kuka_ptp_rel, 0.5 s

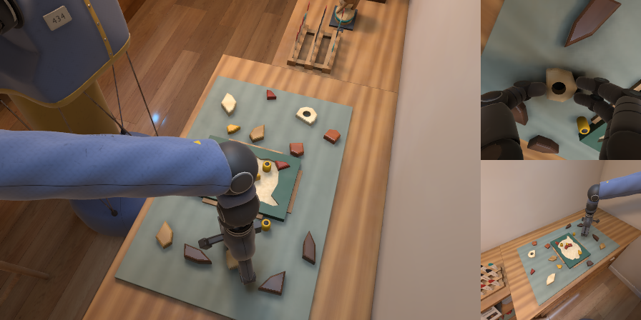R joints 113 37 -127 93 -66 17 8, 833 -309 26, 0 0 -100, -71 70 0, 46, tips 0 -35 159, 15 34 160, -15 34 160. Torso joints 612. Base. Camera 980 -578 893, -26 49 -83, 88 47 0

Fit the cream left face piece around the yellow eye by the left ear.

PTP_REL {A1 0.21, A2 -0.04, A3 0.01, A4 -0.10, A5 -0.15, A6 0.30, A7 -0.60}
GRIP(28.2)
SET_thumb({thumb_x 0.0, thumb_y 5.3, thumb_z -1.9})
SET_index({index_x 0.0, index_y -1.5, index_z -0.7})
SET_middle({middle_x 0.0, middle_y -3.5, middle_z -2.1})
